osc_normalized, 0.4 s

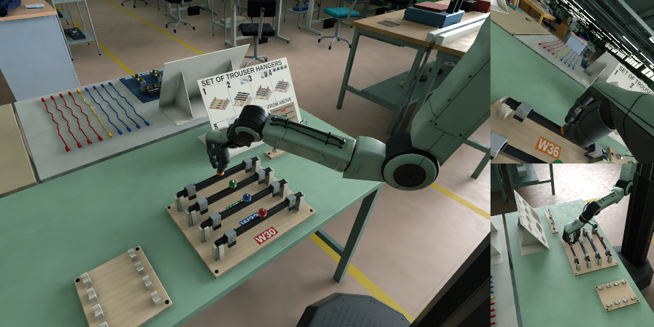R 639 76 120, 8 -3 -100, 92 -38 9, 6, tips 19 42 149, 27 65 150, 5 69 149, -16 62 146. Base. Camera 177 621 709, 43 -64 -63, -82 -57 2

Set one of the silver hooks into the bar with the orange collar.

[0.009, -0.004, 0.000, -0.001, -0.001, -0.665, 1.00, -0.002, 0.013, -0.002, 0.000, 0.000, 0.000, 0.000, 0.000, 0.000, 0.000, 0.000, 0.000, 0.000, 0.000, 0.000]
